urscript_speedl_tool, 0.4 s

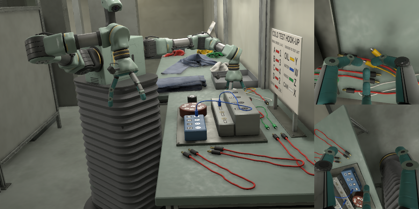R -119 332 1179, 15 97 -21, -56 26 79, 142, tips 0 -82 147, 71 41 147, -71 41 147. L 384 528 1756, -2 100 -7, -48 5 87, 21, tips 0 20 132, 16 -10 131, -15 -9 131. Base. Camera 561, -2 29 96, 100 8 0

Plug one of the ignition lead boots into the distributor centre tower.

speedl(in_tool([0.000, 0.000, 0.000, 0.00, 0.00, 0.00]), a=5) # right
rq_move(0) # right
set_thumb([0.000, 0.000, 0.000]) # right
set_index([0.000, 0.000, 0.000]) # right
set_middle([0.000, 0.000, 0.000]) # right
speedl(in_tool([0.010, 0.002, -0.011, 0.10, 0.22, -1.02]), a=5) # left
rq_move(210) # left
set_thumb([0.000, 0.001, 0.002]) # left
set_index([0.000, 0.000, 0.000]) # left
set_middle([-0.003, -0.001, 0.002]) # left
set_base([0.000, 0.000, 0.000])
